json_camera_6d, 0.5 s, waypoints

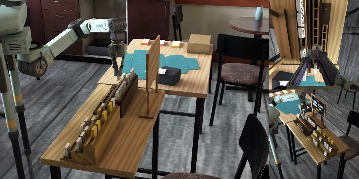R -83 -91 1805, 0 91 42, -97 -10 21, 11. Base. Camera 852, 0 -90 -43
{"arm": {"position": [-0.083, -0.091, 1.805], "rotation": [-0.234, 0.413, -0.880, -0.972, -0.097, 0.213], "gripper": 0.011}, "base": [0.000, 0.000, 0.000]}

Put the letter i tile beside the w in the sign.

{"arm": {"position": [-0.069, -0.100, 1.894], "rotation": [-0.234, 0.418, -0.878, -0.972, -0.098, 0.212], "gripper": 0.009}, "base": [0.000, 0.000, 0.000]}
